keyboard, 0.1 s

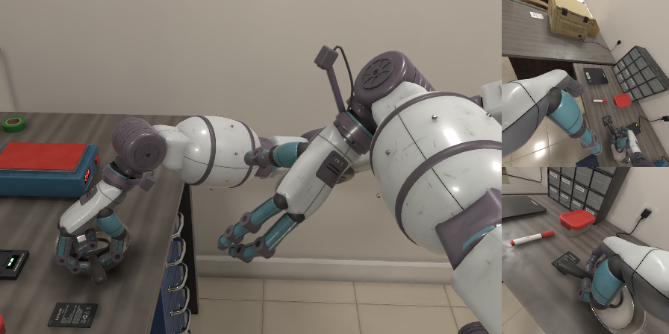R -293 782 827, 7 97 -22, -96 0 -30, 3, tips 25 40 132, 29 72 134, 9 56 78. L -9 500 669, -71 58 40, 20 -37 90, 119, tips 21 14 152, 30 -130 154, 6 -130 154. Camera 823, 0 55 83, 100 0 0

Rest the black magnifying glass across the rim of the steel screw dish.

R> x3 thumb -1 -7 4 index -1 6 4
